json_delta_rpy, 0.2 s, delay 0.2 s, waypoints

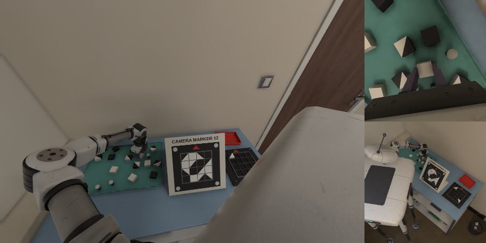R 799 -174 28, 17 11 -98, 55 -83 0, 35. Base. Head -40 37. Camera 236 -56 677, 61 -52 -60, -65 -76 0

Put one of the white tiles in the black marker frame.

{"arm": {"position": {"x": -3.9, "y": -7.8, "z": 29.7}, "rotation": {"roll": 0.2, "pitch": -0.6, "yaw": 0.1}, "grip": 0.00}, "base": {"forward": 0.4, "left": 0.3, "turn_left": 0.0}, "head": {"pan": 0.6, "tilt": 0.1}}
